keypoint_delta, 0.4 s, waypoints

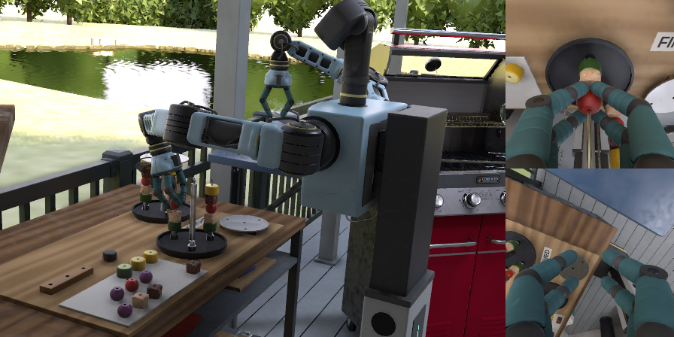R 92 300 1993, 0 100 0, 100 0 -2, 27, tips 19 -22 131, 19 22 131, -19 22 131, -19 -22 131. L -181 508 1654, 31 94 -15, 43 0 90, 1, tips 19 9 131, 19 -9 131, -19 -9 130, -19 8 131. Base. Camera 639, 1 24 97, 100 -6 0

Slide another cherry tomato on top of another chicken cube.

R500500500496500500505500500t500500500i500500500m500500500r500500500 L500508499507500518492500486t500509500i500491500m500492500r500508500 B500500500
